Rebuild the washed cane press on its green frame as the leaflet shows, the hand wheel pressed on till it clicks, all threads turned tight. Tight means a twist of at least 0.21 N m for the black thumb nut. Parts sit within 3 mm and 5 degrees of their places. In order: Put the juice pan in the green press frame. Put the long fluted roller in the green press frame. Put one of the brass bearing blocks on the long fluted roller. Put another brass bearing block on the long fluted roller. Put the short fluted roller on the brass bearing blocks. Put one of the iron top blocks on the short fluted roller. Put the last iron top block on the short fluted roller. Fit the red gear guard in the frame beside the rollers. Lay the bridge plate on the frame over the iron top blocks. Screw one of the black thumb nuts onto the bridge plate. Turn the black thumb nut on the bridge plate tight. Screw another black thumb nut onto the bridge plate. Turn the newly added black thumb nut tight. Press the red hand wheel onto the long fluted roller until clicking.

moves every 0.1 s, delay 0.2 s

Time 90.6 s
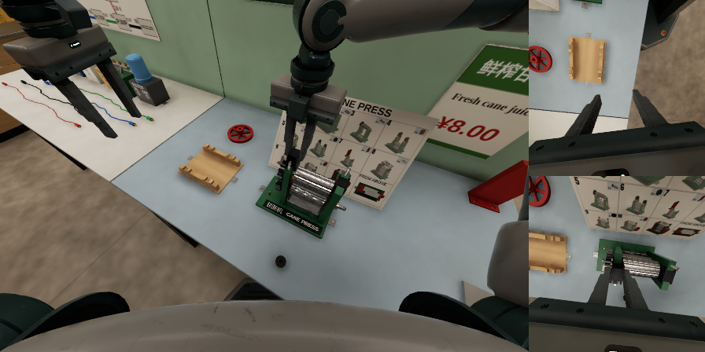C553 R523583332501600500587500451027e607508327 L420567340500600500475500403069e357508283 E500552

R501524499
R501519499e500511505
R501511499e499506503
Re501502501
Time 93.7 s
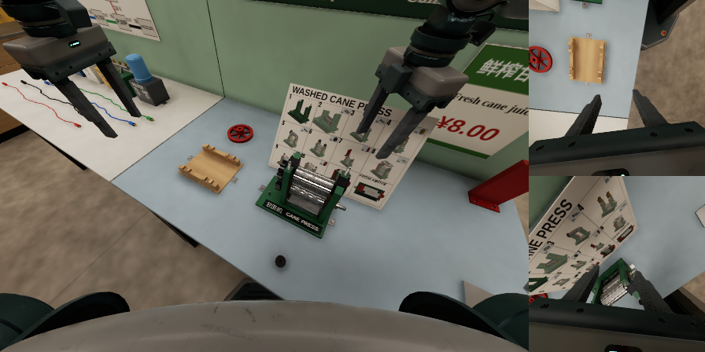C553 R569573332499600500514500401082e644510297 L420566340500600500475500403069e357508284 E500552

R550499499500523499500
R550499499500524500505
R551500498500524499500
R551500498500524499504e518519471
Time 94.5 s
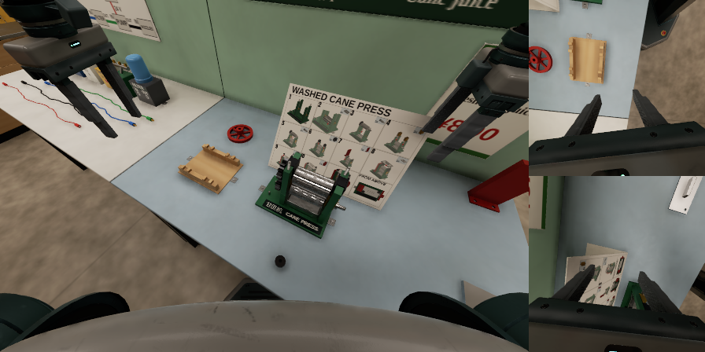C553 R604573332499600500458500409096e661524274 L420566340500600500475500403069e357508284 E500552

R550500498500524500500
R550500499500524499500
R550499499500523499500
R550499499500523499504
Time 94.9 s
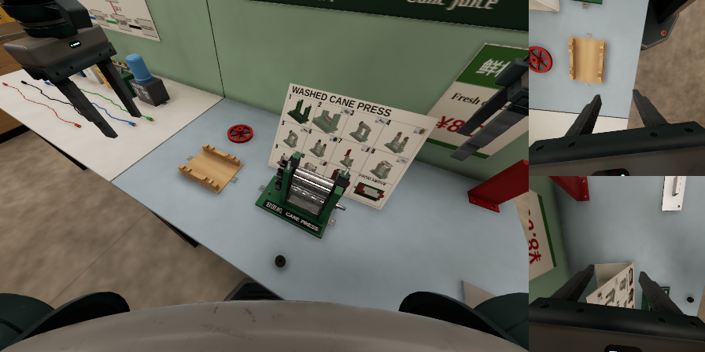C553 R621573332499600500434499425099e666531265 L420566340500600500475500403069e357508284 E500552

R550499498500524499500
R550500498500524499500
R550499498500524499500
R550499499500523499503
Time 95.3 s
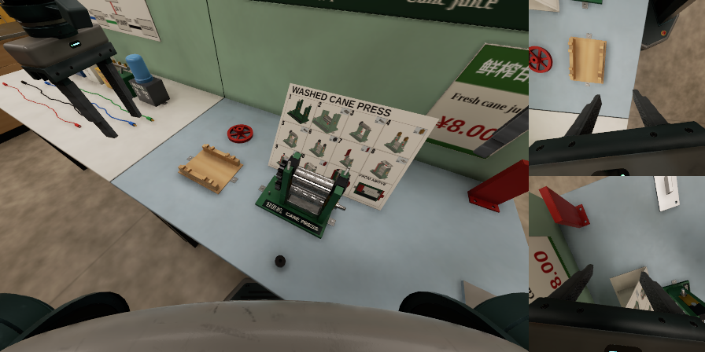C553 R639574332499600500415499447103e668537259 L420566340500600500475500403069e357508284 E500552

R550499499500523499500
R549499499500523499500
R549499499500524499500e500499496
R549499499500524499504
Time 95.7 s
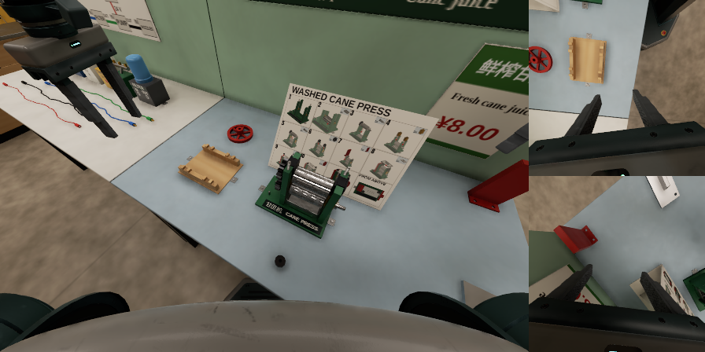C553 R657574332499600500404499473106e669540255 L420566340500600500475500403069e357508284 E500552

R550499499500524499500
R550499499500523499500
R548501499500523498500
R545504499500523498500
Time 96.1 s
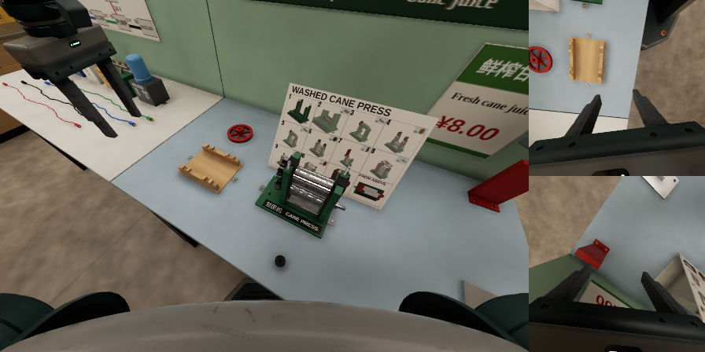C553 R675574332499600500400499502110e669540254 L420566340500600500475500403069e357508284 E500552

R539513500501524498500
R531522500501523498500
R520529500501519499500
R510528499500515499500
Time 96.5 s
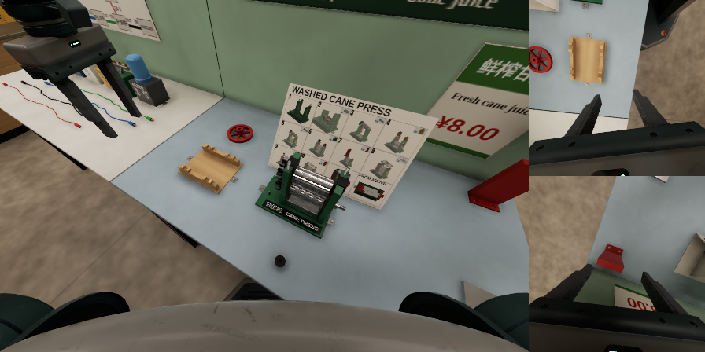C553 R690577332499600500405499530110e669540256 L420566340500600500475500403069e357508284 E500552

R503519499500509499500
hold
R499501500
hold
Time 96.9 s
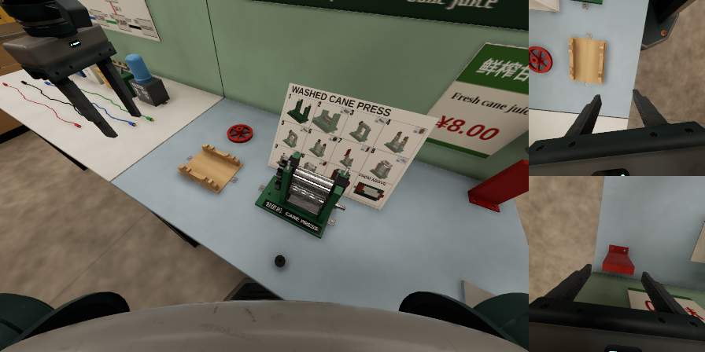C553 R694586332500600499411500546110e669543254 L420566340500600500475500403069e357508284 E500552

R499499499
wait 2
R498498499
R497498499
hold
R497498498
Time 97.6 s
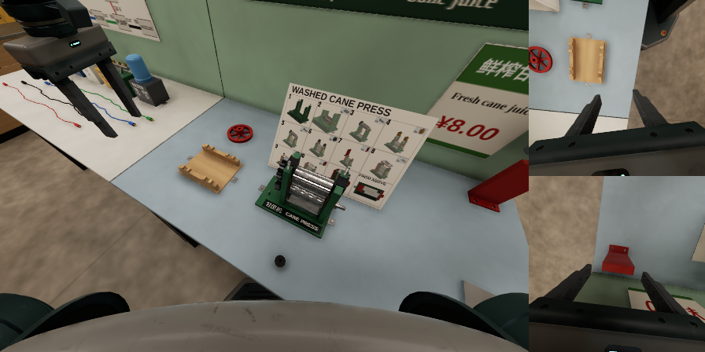C553 R694586332500600500411500546110e669543254 L420566340500600500475500403069e357508284 E500552

hold
hold
R499498499
R499501499
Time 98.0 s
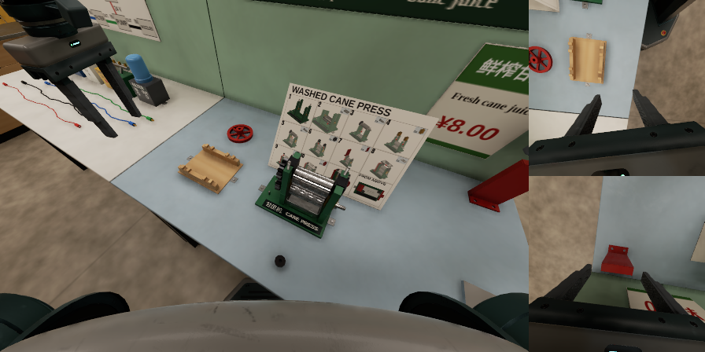C553 R693586332500600500411500546110e669543254 L420566340500600500475500403069e357508284 E500552

R499510500
R498519500501501500500
R499526499
R499527499
R499524499
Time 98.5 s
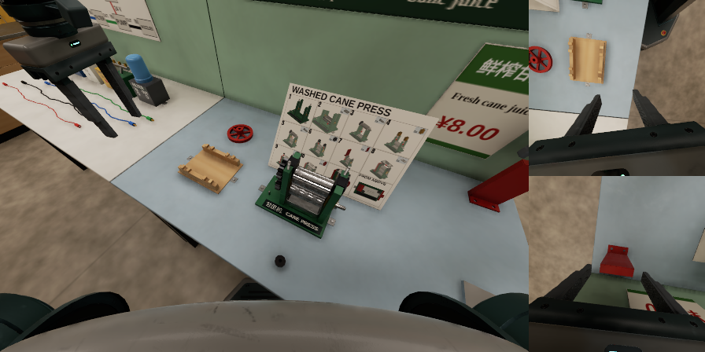C553 R693591332500600500412500547110e669544253 L420566340500600500475500403069e357508284 E500552

R499519499
R499511499
hold
hold
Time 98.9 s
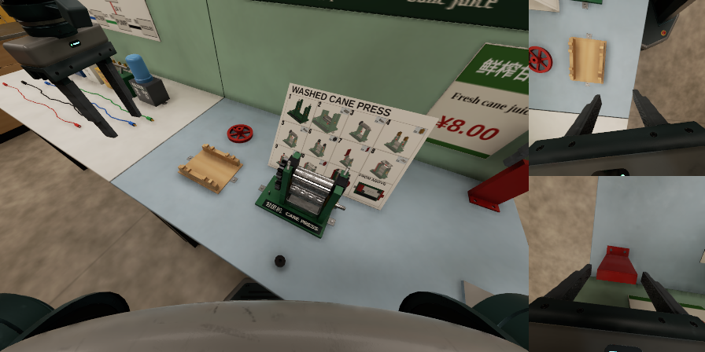C553 R693599332500600500412500547110e670547251 L420566340500600500475500403069e357508284 E500552

R499498499500500500460
R499498499500500500460
R499498499500500500460
R499498499500500500490
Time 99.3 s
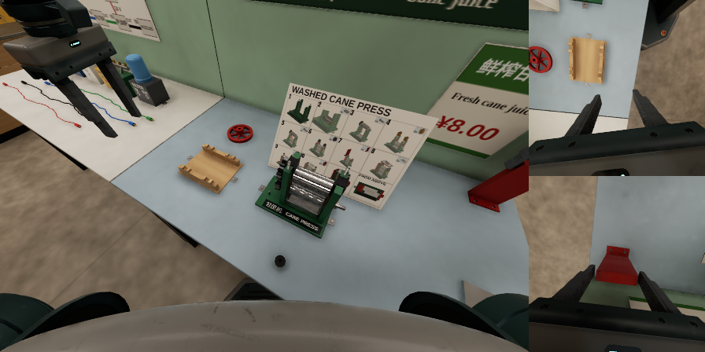C553 R693600332500600500412500547081e670547251 L420566340500600500475500403069e357508284 E500552

R499498499500500500490
R499498499500500500490
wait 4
R499484499500498500500
R499469499500494500500
R498451499500488500500
R498441499500482500500e496479513
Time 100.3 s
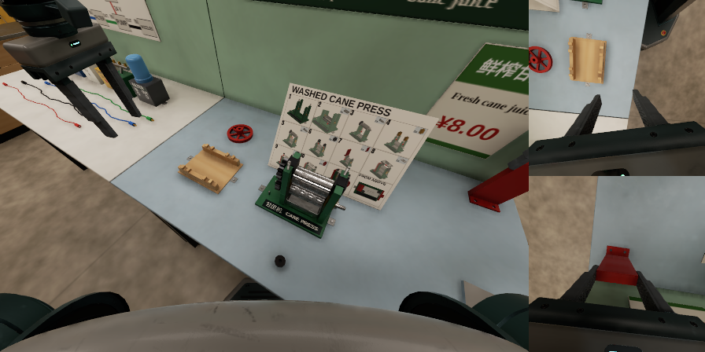C553 R693599332500600500411500546080e670547251 L420566340500600500475500403069e357508284 E500552

R498436499500478500500e495474515
R498435499501477500500e494471515
R498440499500479500500
R499446499500481499500e492468513
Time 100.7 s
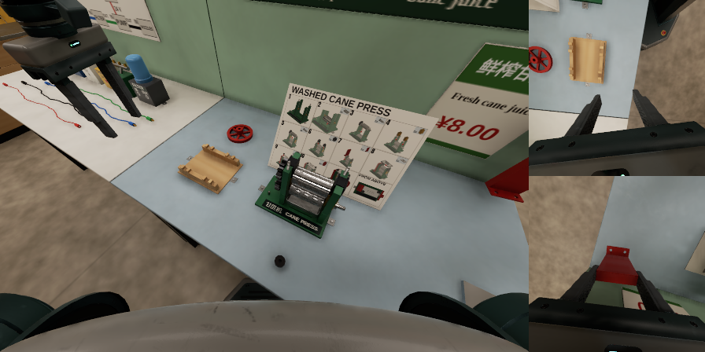C553 R693582332499600500404499529080e669541255 L420566340500600500475500403069e357508284 E500552

R499448499500481499500e491461512
R499444499500480499500e487453510
R497439499500478500500e482445511
R495439499501477499500e480444510
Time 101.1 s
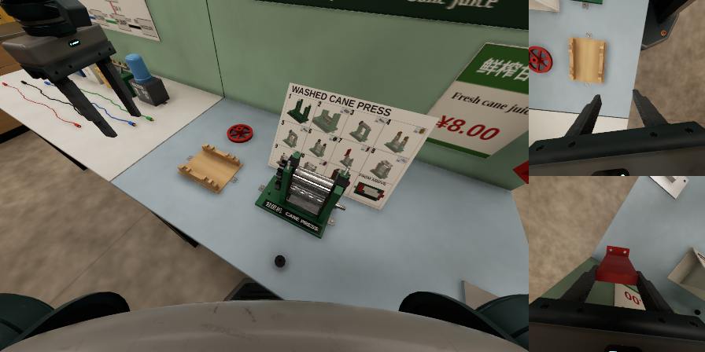C553 R693563332499600500400499505080e666531259 L420566340500600500475500403069e357508284 E500552

R492442501501477499500e477447510
R488449503501477499500e477454511
R483455505500477499500e478460513
R478462507500477499500e480467511
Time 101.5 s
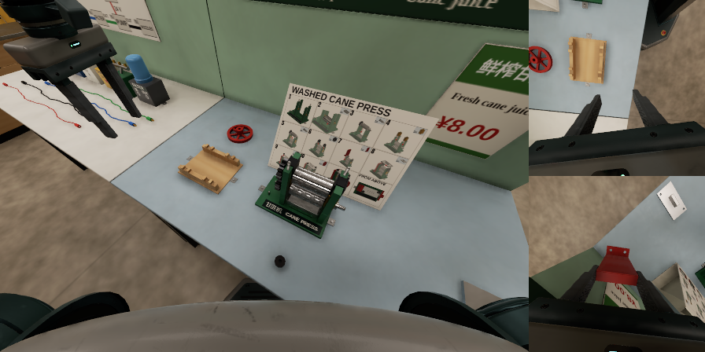C553 R692543332499600500403499477080e660512262 L420566340500600500475500403069e357509284 E500552

R473468509500477499500e482472510
R468474511500477499500e484478509
R463479513500477499500e486482508
R459485514500477500500e489487507
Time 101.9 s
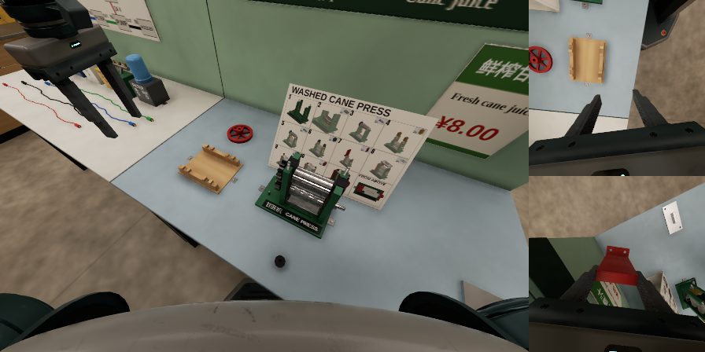C553 R686530335499600500413500451080e654500266 L420566340500600500475500403069e357508284 E500552

R456490516500477500500
R453494517500477500500
R450497518500476500500
R449498518500476500500
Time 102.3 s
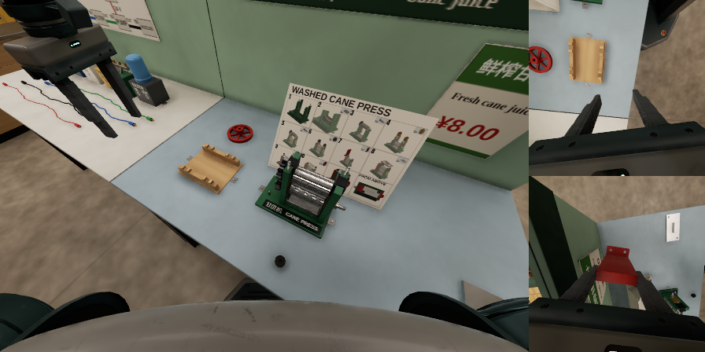C553 R672524340500600500430500429080e650495267 L420566340500600500475500403069e357508284 E500552

R448498518500476500500e495503518
R448498518500477500500e494503520
R449499519500477500500e491500521
R449500519500477501500e487494520
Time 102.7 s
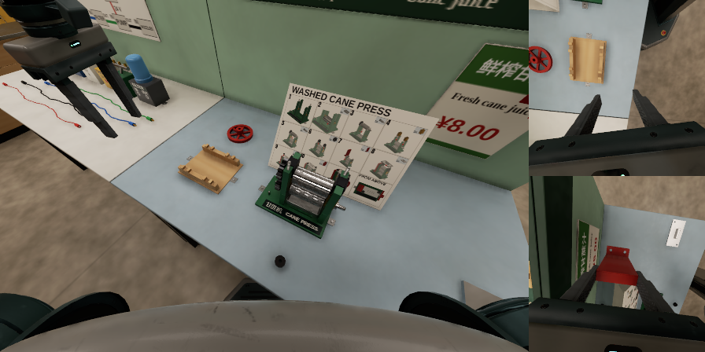C553 R655524347500600500454500411080e648494271 L420566340500600500475500403069e357508284 E500552

R449500518500477501500e485492521
R449499517500477500500e484491521
R449499516500477500500e483492521
R449498514500477500500e482492521
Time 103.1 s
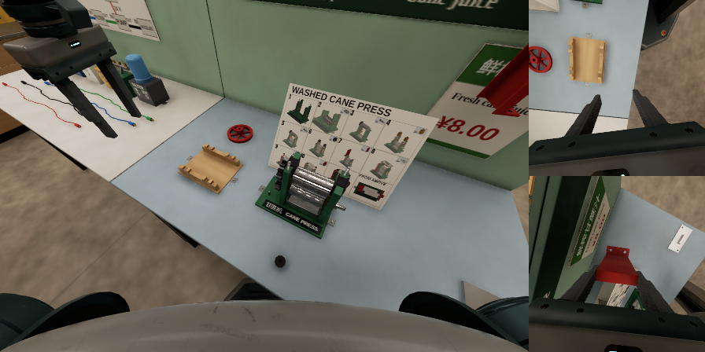C553 R638525354500600500480500402080e645494277 L420566340500600500475500403069e357508284 E500552

R448499512500477500500e482492520
R449499509500477500500e482491518
R449499507500477500500e480488516
R449499505500477500500e480489515
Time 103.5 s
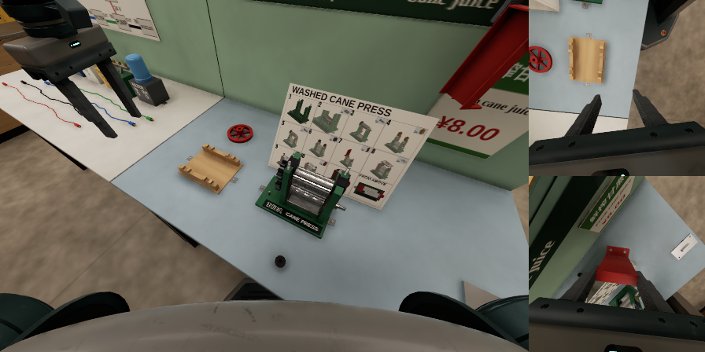C553 R620525360500600500508500400080e640491283 L420566340500600500475500403069e357508284 E500552

R449499502500476500500e480490515
R448499500500476500500e481492515
R448499498500476500500e482493515
R449499496500477500500e482494515
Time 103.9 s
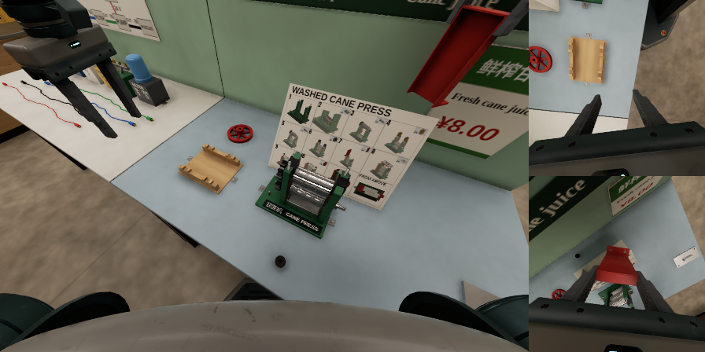C553 R602526362500600500536500407080e633487288 L420566340500600500475500403069e357508284 E500552

R449499494500477500500e481494515
R449499491500477500500e481494514
R449499490500477500500e480493513
R448499487500477500500e480493513
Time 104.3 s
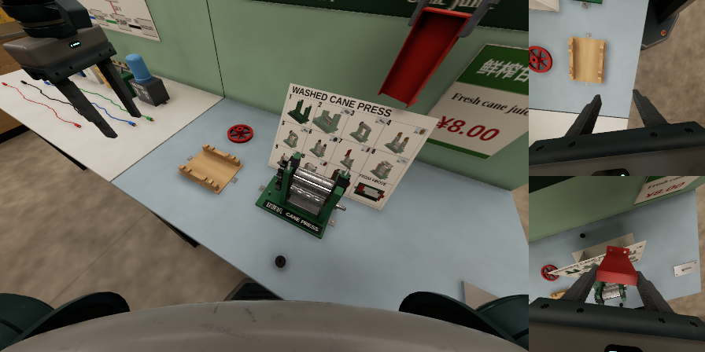C553 R584526361501600500561499421080e628485293 L420566340500600500475500403069e357508283 E500552

R448499485500477500500e479493513
R448499484500477500500e478494513
R449499484500477501500e477494513
R449499483500476501500e475494514
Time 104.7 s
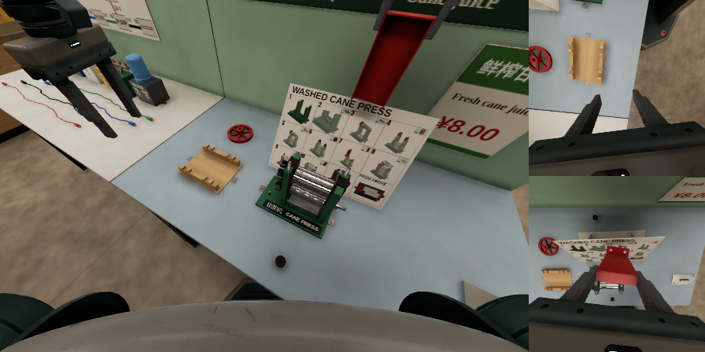C553 R566527358501600500581499441080e621482297 L420566340500600500475500403069e357508283 E500552

R449499484500476500500e474494514
R449500483500477500500e472494515
R449500483500477500500e470495516
R450500483500477500500e469496516
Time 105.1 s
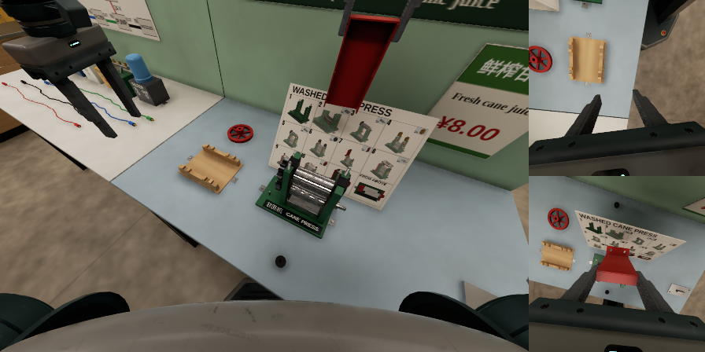C553 R548527352500600500594500467080e613479301 L420566340500600500475500403069e357508283 E500552

R451502484500477500500e469497516
R454506485500477500500e471499516
R458510486500477500500e473503517
R463515487500476501500e476506517
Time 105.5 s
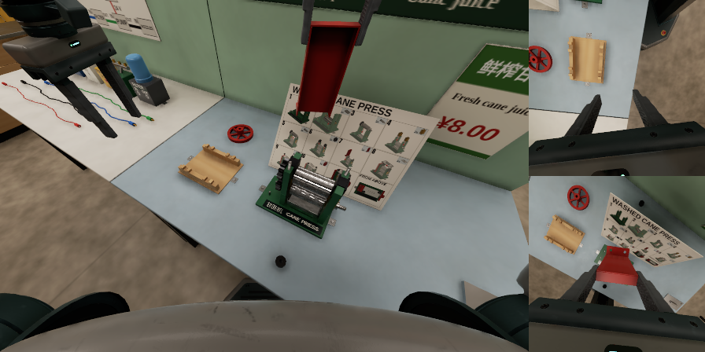C553 R530528347501600500600499494080e603477306 L420566340500600500475500403069e357508283 E500552

R467520488499476501500e480509518
R472526490499477500500
R476532491500477500500
R482538493500477500500
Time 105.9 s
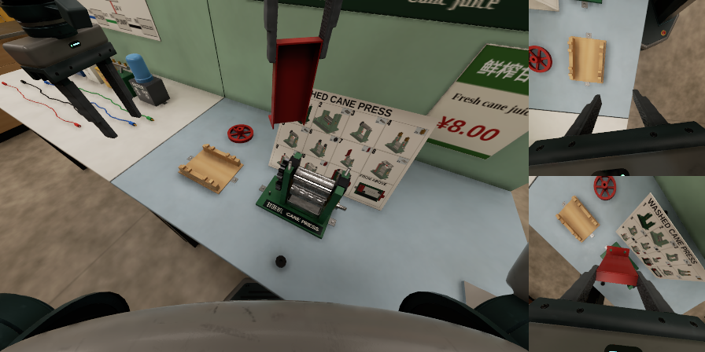C553 R516533343501600500597500523080e594479311 L420566340500600500475500403069e358508284 E500552

R487544494500477501500
R493550496500477500500
R497556497500477500500e502536525
R499559498499476500500e503537524
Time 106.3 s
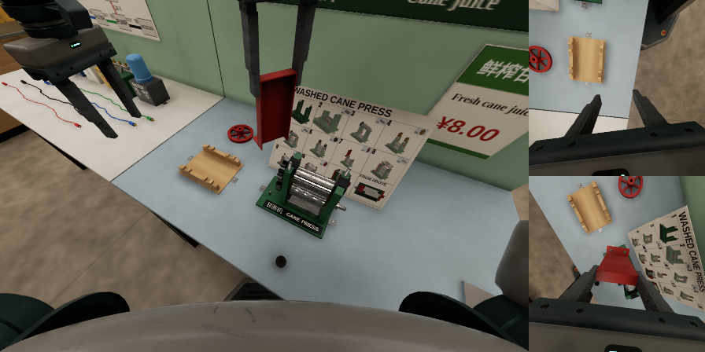C553 R508547340501600500587499549080e590486319 L421567340500600500475500403069e358508284 E500552

R500560498499477500500e503538523
R501560498499477500500e502539522
R501556498500479500500e501537520
R501546498500482500500e501531516
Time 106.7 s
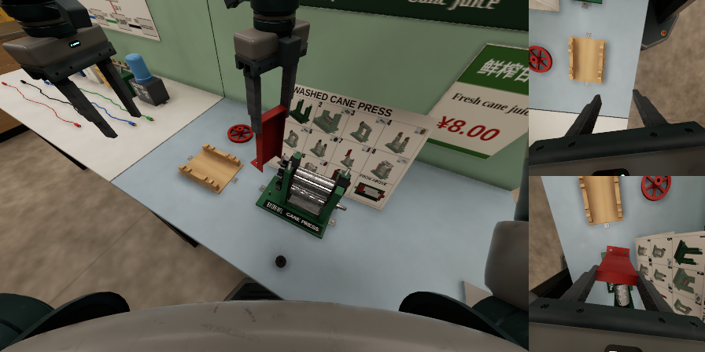C553 R507567340501600500569499572080e591498327 L421566340500600500475500403069e358508283 E500552

R501531498500487500500e501522511
R501516498e501513506
Re501506502
hold
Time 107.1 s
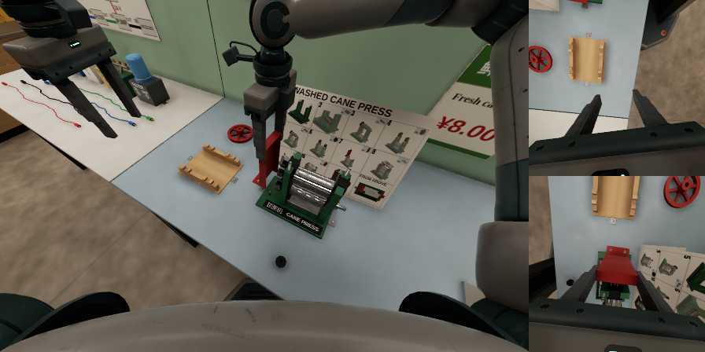C553 R507585340501600500551499586080e591509333 L421567340500600500475500403069e357508283 E500552

hold
hold
R501498499500500501500
R504499498
R511501494
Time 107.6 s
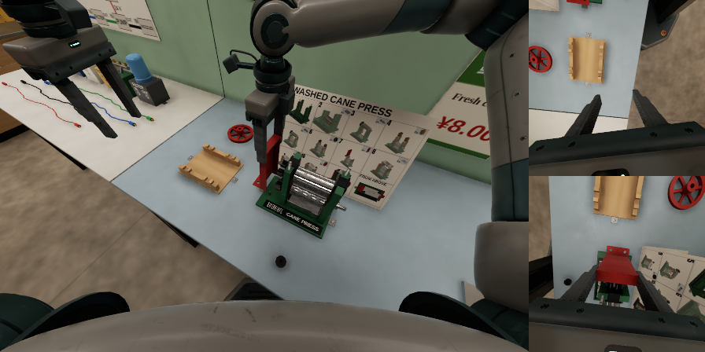C553 R507587340501600500549500587080e591510333 L421566340500600500475500403069e357508283 E500552

R518503491
R522504489e521503494
R522504489e521503494
R519504490e517503495
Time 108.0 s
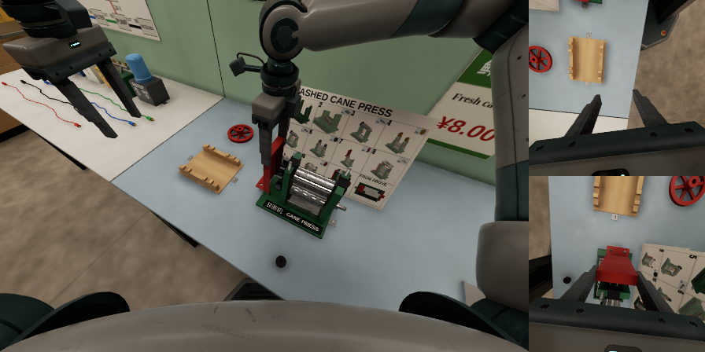C553 R511588338500600500549500587080e594511333 L421567340500600500475500403069e358508283 E500552

R513503492e513503497
R507502494e506503499
Re502502500
hold
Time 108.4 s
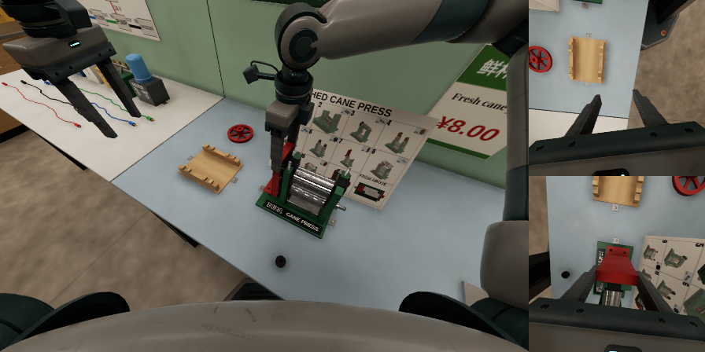C553 R517590335500600500549500587080e601512331 L420566340500600500475500403069e357508283 E500552

R501498499
R501498499500500501500
hold
hold
R501502499
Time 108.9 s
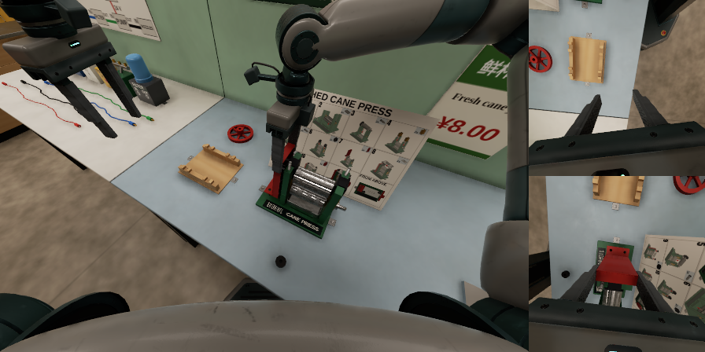C553 R517591335500600500549500587080e601512331 L420566340500600500475500403069e357508283 E500552

R501506499
R501510498
R502510498
R502510498
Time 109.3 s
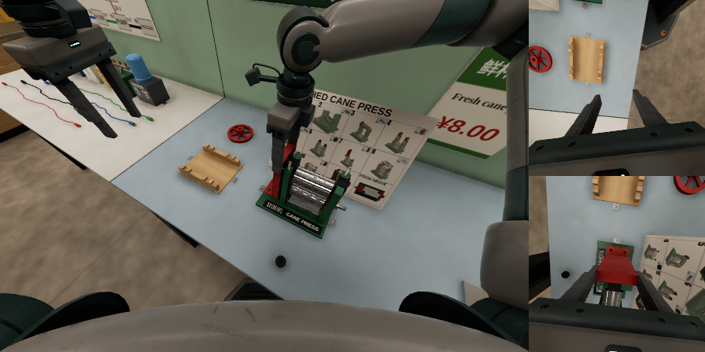C553 R517592335499600500549501587080e602513331 L420566340500600500475500403069e357508283 E500552

R501510499500500500500
Re497503502
hold
R501499499
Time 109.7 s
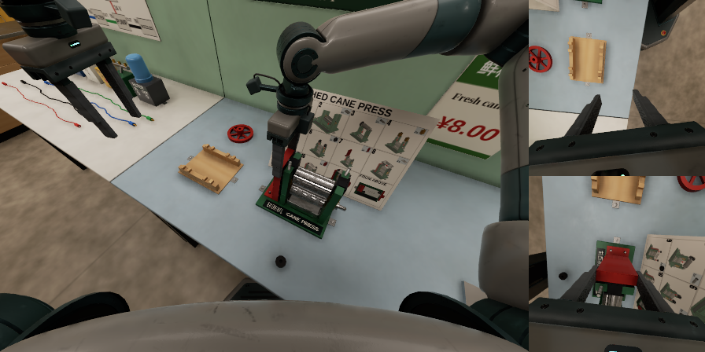C553 R517596335499600500549500587080e602516332 L420566340500600500475500403069e357508283 E500552

hold
hold
R501500499500500500517
hold
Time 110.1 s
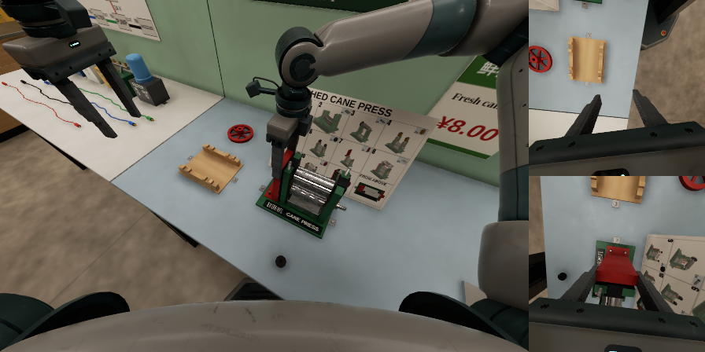C553 R517597335500600500549500587080e601515332 L420566340500600500475500403069e357508283 E500552

hold
hold
hold
hold
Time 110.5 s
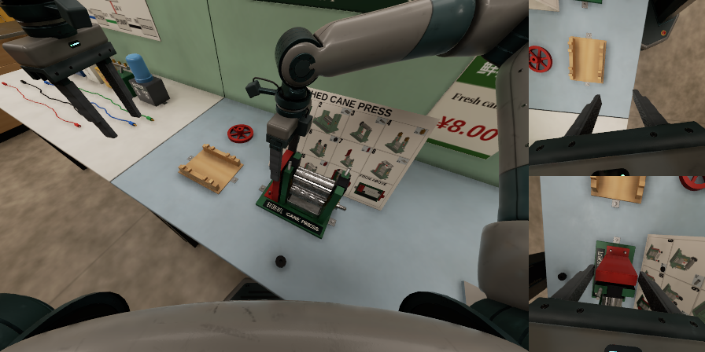C553 R517597335500600500549500587097e601516332 L420566340500600500475500403069e357508283 E500552

hold
hold
R503499499
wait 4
R501485499
R501470499
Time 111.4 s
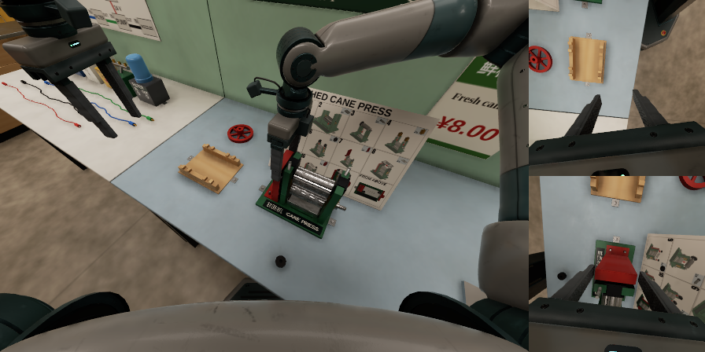C553 R518597335500600500549500587097e601516332 L420566340500600500475500403069e357508283 E500552

R501454499e503476489
R501449498e502473487
R501453498e501476488
R501463499e500482491
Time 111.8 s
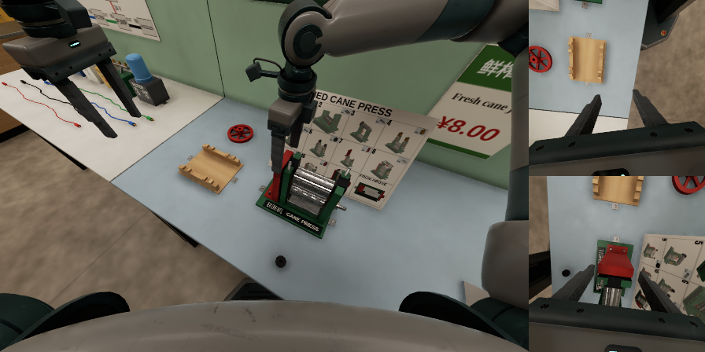C553 R518587335500600500549500587097e602512330 L420566340500600500475500403069e357508283 E500552

R501478499e499491496
hold
hold
R501499499
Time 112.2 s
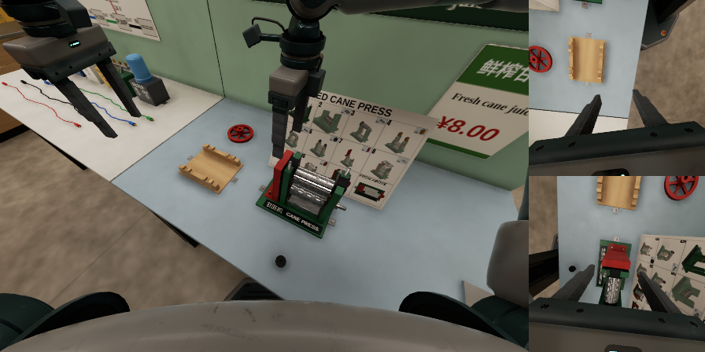C553 R518575335500600500549500587097e602504327 L420566340500600500475500403069e357508284 E500552

hold
B500500499
B497504492
B493511480
B488518465
B483525453
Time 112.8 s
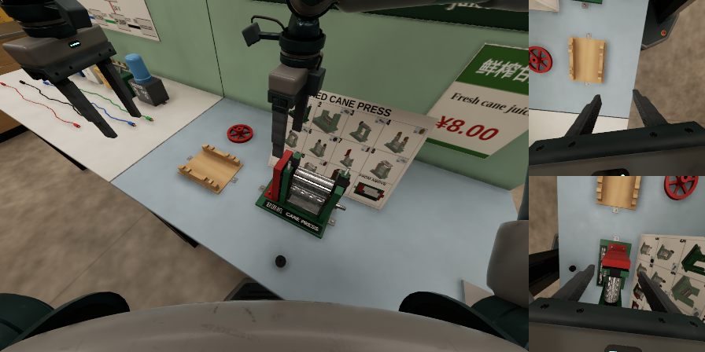C553 R517575335500600499549500587097e602504326 L420566340500600500475500403069e357508283 E500552

B480531442
B478536434
B476538428
B475539426
